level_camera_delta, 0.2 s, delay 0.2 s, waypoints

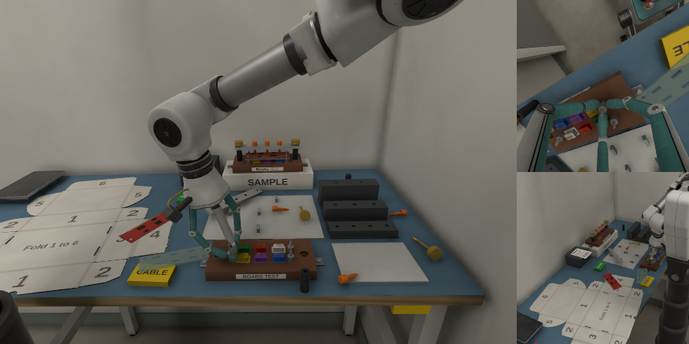R -73 395 479, 19 98 10, -48 0 88, 13, tips 0 -13 199, 11 6 199, -11 6 199. Base. Camera 435, -2 41 91, 100 4 0

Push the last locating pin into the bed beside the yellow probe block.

R500472500491500515505t500497500i503501500m498501499 B500500500
